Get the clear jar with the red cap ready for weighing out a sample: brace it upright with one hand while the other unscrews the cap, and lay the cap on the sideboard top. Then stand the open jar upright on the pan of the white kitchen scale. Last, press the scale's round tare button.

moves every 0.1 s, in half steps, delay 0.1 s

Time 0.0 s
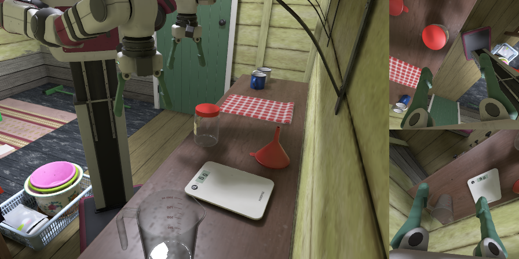C530 R471567385500600500592500538100e418526409 L494564466500600500408500462100e513480514

hold
R500494500 L500494500
R500482500e500482500 L500482500e500482500
R500466500e500466500 L498466500e500462498
R498452500e500454500 L499454502e500458502
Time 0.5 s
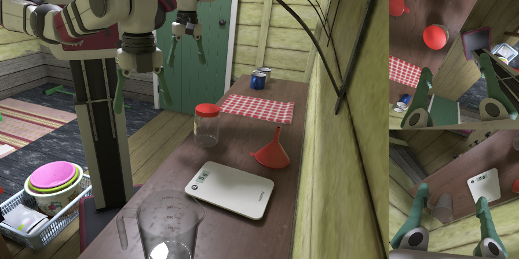C530 R472564385500600500592500538100e418525409 L494561465500600500408500462100e513479514

R499448502e500452500 L499448502e501462506
R500450500e500452500 L500450500e501460504
R500458500e500456500 L500456500e500460500
R500462500e500462500 L500462500e500460498
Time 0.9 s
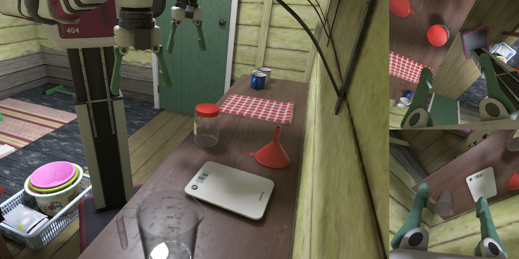C530 R471553385500600500592500538100e418514409 L493550466500600500408500462100e514470515

R500468500e500468500 L500468500e499458496
R500480500e500478500 L500480500e498462490
hold
hold
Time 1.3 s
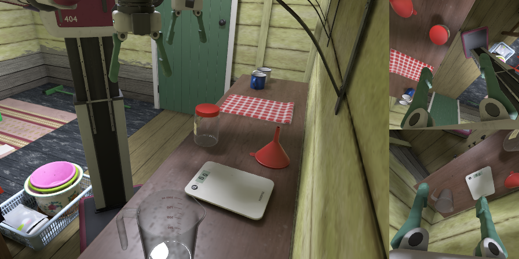C530 R471548385500600500592500538100e418507409 L494544466500600500408500462100e513461514

hold
hold
hold
R498510500509512494500 L496502501503492503500
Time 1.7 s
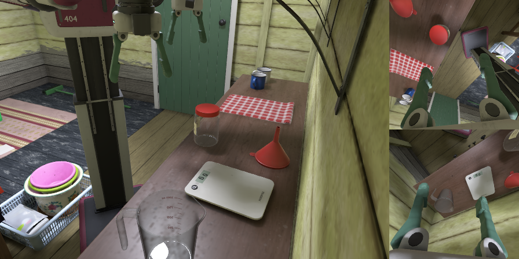C530 R472548385500600500592500538100e418507409 L494544465500600500408500462100e513461514

R496522501518526490500 L494506499504482507500
R493538497533546484500 L491510498509466510500
R493550496548566479500 L491516496512450516500
R492550494556576477500 L490522490515440519500
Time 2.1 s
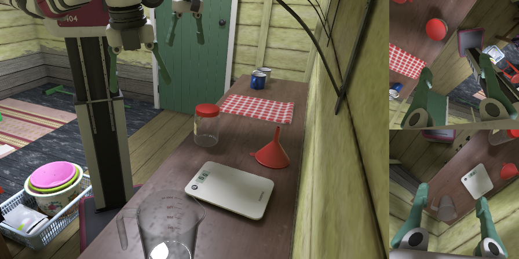C530 R471554385512598517598486511100e414511406 L492546466493600504417497444100e513460512

R490544490559580480500 L489524486517432519500
R487536487562580486500 L490524484517428519500
R484530483565578489500 L492524481517428519500
R481528478568576492500 L497526478514428517500
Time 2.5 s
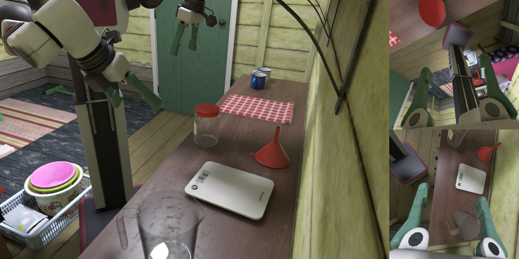C530 R468563382543580542583484446100e403524400 L490551462475596508457496410100e514461505

R478526474569574494500 L500524473512428516500
R474522469571572496500 L501520469510426518500
R472520466575568495500 L503518467508428519500
R467520463577566495500 L508514463506428519500
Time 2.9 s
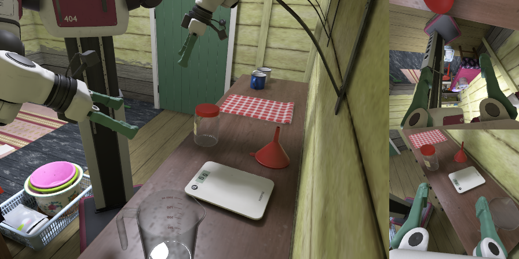C530 R463569376571553546540523411100e391537399 L490557456459591499512504401100e517465501

R464520461579564494500 L514510462505428519500
R464522461581562494500 L520506461503428522500
R464522461582558491500 L524502460502428524500
R462524461586554488500 L528498461500428525500
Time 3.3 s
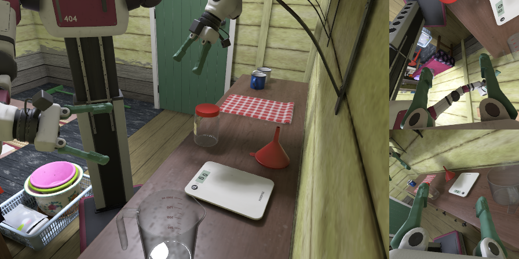C530 R455574367592525530502573431100e381549403 L494559447451584477561514422100e521470504

R464524461587552484500 L532494462498428527500
R467524464586548480500 L537490465497430530500
R472522469587546476500 L542488468497432530500
R479520470588542471500 L545486471495432532500
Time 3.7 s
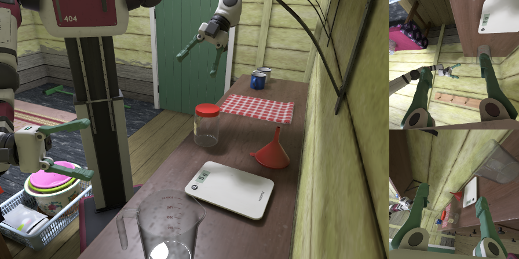C530 R447579358600502501498600492100e375559411 L501557439454573450588531464100e524478513

R483518471586540466500 L546486477496432536500
R487514472586538462500 L547488481496434538500
R489512472585536458500 L546490485495438540500
R486514468584536454500 L545494490495438542500
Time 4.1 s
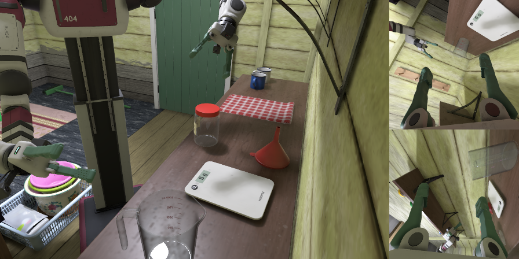C530 R443583352594487467530581551100e375567422 L512554434466561428583555508100e525488525

R484516467583534450500 L539498493496440546500
R482520467580532447500 L534500496497442550500
R478526468580532447500 L531506499500444551500
R473536471580530445500 L524512498500448553500
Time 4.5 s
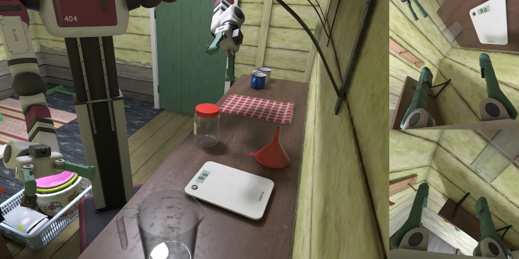C530 R439588345575485436566520573100e380571431 L520554433482549415547580537100e523501536

R472542476579528443500 L516518498502450555500
R473552482579526441500 L506526499505452558500
R477560489581524440500 L498530500508454560500
R482564500581520440500 L490536502512458561500
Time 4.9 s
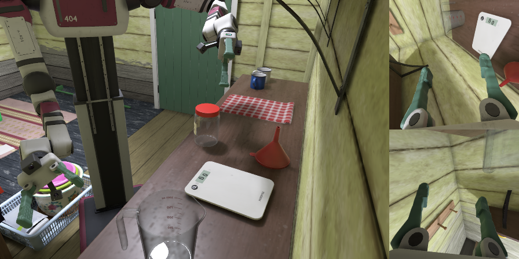C530 R432598340557501418571449548100e383573437 L523559433495547412492588547100e519519542

R488564509576518439500 L484540502514460560500
R496562517573516442500 L478542503517462556500
R503556524568512447500 L477542507522466552500
R512552532569510445500 L476546514526464551500
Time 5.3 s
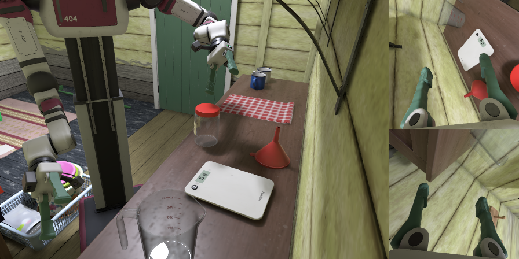C530 R431612343552526418541409497100e384573440 L519568434498555416442567545100e513536542

R522548542574508440500 L474552520532460550500
R531538552578506437500 L476556530537458547500
R541526560578502437500 L481556541543454543500
R548508567580496436500 L487552552545450537500
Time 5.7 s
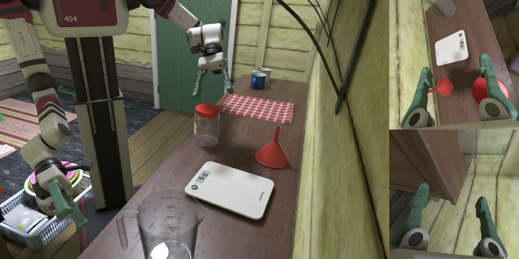C530 R436622353564541435496417444100e382574442 L514579439498573432410529533100e507548538

R554490574580490436500 L494548561548448530500
R553472578576486439500 L498540564546450522500
R549454579573482442500 L500530564542454515500
R538452565557482454500 L502520551533464509500
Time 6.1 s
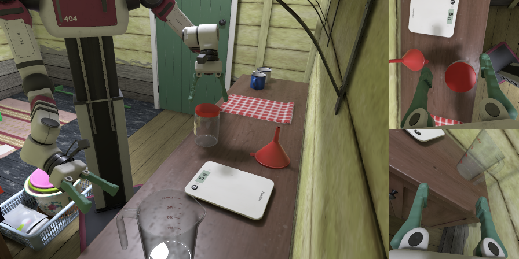C530 R448618369586536464474471408100e379575443 L512589452502592460400502501100e503556533

R522464542536486469500 L502512534522476505500
R509480522519490483500 L503504520513488501500
R504490509506494492500 L502502508506496501500
R500496502501498498500
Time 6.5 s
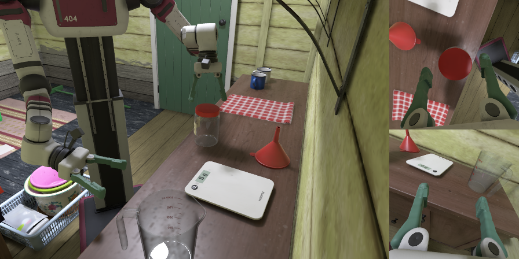C530 R452611378595525480480499402100e376576442 L513591459504596474401500485100e502558531

R500500500
hold
hold
L502510501
L502524501500498500500
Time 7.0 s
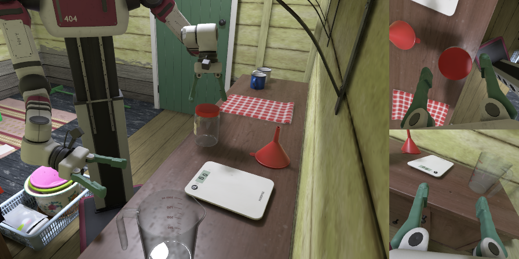C530 R452611378595524480480500402100e376576442 L513591459504597474401500485100e502559531

L500536502
L499540504
L499534502
L500522502
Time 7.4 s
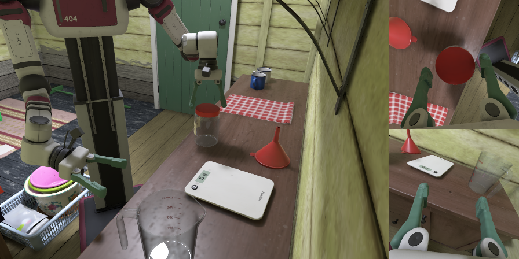C530 R452611378595524480480500402100e376576442 L513598459504597474401499484100e495564530

L500510500
hold
hold
L500498500500500500469
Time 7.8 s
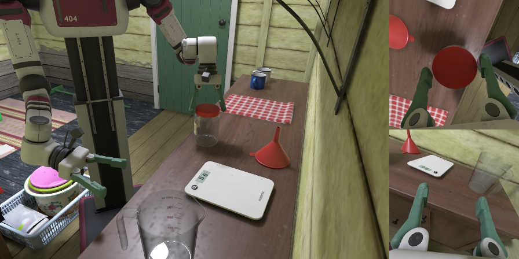C530 R452611378595524480480500402100e376576442 L513601459504597474401500484100e491567529

L500500500
hold
hold
hold
hold
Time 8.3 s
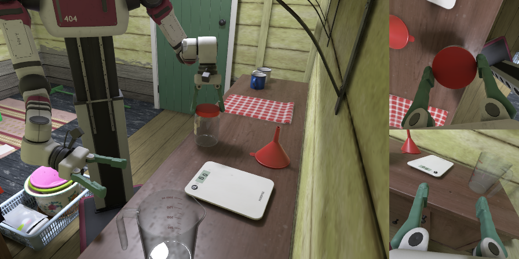C530 R452611378595524480480500402100e376576442 L513602459504597474401500484089e491567529

hold
hold
hold
hold
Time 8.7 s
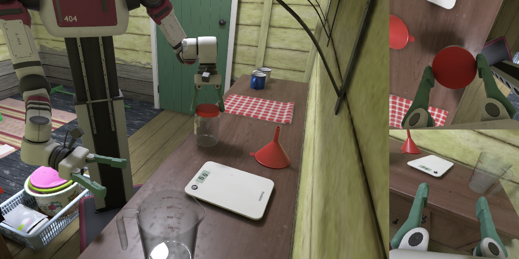C530 R452611378595524480480500402100e376576442 L513602459504597474401500484088e491567529

L503486497500502500500
L507472488
L519468459502504500500
L533470431502506500500
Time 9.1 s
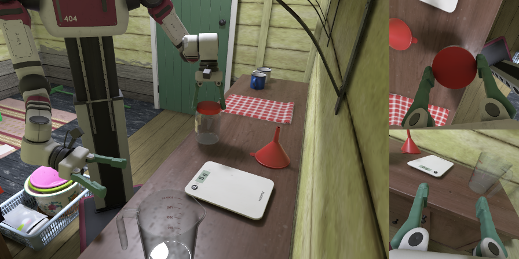C530 R452611378595524480480500402100e376576442 L515597455503597474401500486088e497565525

L541470410501506498500
L541470402498504499500
L534470400496504499500
L526472398493504497500
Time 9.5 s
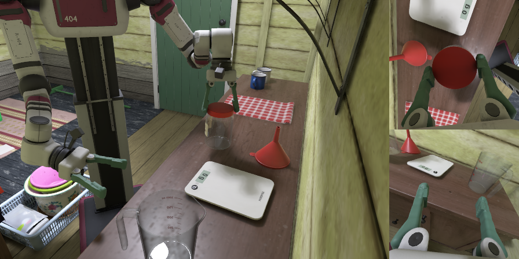C530 R453611378595524480480500402100e376576442 L523591437503597475401500490088e503565507

L515474396495504497500
L502476393496508499500
L487482392496514501500
L473486393498518500500
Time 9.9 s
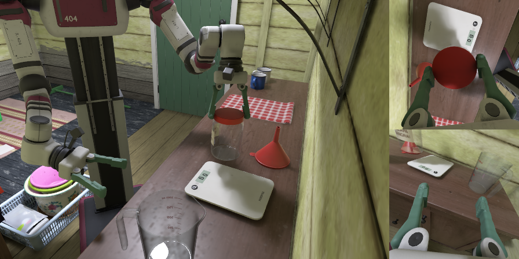C530 R452611378595524480480500402100e376576442 L525586414501596472400499495088e502563482

L458492399500524498500
L443498406501532498500
L431506415501538498500
L421512424501544498500
